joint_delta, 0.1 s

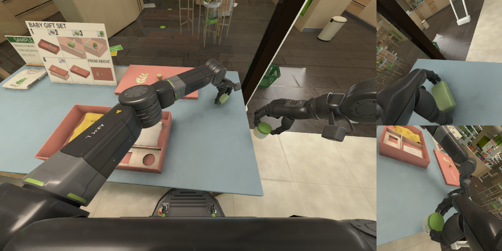R joints 27 94 -20 134 96 -52 -5, 347 -276 138, 0 0 -100, 69 72 0, 40, tips 16 18 124, 24 73 125, 6 74 126, -10 43 56, -22 41 51. L joints 83 -14 -84 39 71 -49 9, 605 -186 28, -1 0 -100, -70 71 0, 85, tips 15 3 125, 24 -97 125, 6 -97 125, -10 -40 66, -21 -39 59. Torso joints 239. Base. Head 0 52. Camera 110 -2 515, 54 0 -84, 0 -100 0

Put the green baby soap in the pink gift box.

R500500500500500500500486t500515498i499493499m500493498r500500500l500500500 L500500500500500500500491t500496500i500505500m500505500r500500500l501500499 B500500500
